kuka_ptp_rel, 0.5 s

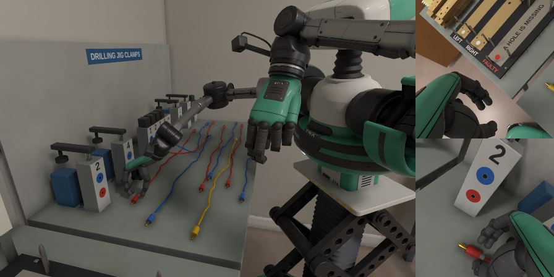R joints 90 43 -96 96 -136 71 -86, 606 -173 880, 8 11 -99, 88 -47 2, 25, tips 15 27 124, 23 66 125, 7 66 125, -10 40 66, -21 39 59. L joints 135 53 -92 130 -74 105 -59, 343 139 1126, -15 -23 -96, -69 -67 27, 24, tips 15 -27 124, 24 -67 125, 7 -67 125, -10 -41 66, -21 -39 60. Torso joints 245. Base. Camera 555 529 1310, -24 -91 -35, -97 25 0

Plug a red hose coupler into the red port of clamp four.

R: PTP_REL {A1 -1.59, A2 -0.65, A3 -0.56, A4 -1.39, A5 -1.10, A6 -1.82, A7 0.71}
L: PTP_REL {A1 -0.13, A2 -0.04, A3 -0.12, A4 -0.22, A5 -0.18, A6 -0.06, A7 -0.20}
L: GRIP(24.6)
